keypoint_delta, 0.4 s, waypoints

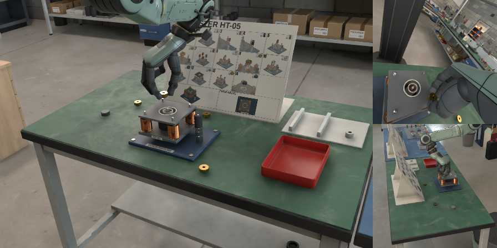R -90 440 1029, 0 100 1, -96 0 -29, 17, tips 19 37 149, 31 73 150, 8 73 150, -14 51 67. Base. Camera 565, -2 47 88, 100 5 0

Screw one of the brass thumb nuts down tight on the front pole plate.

R494502503487499495515499503t500509498i500495499m500496499r500500500 B500500500
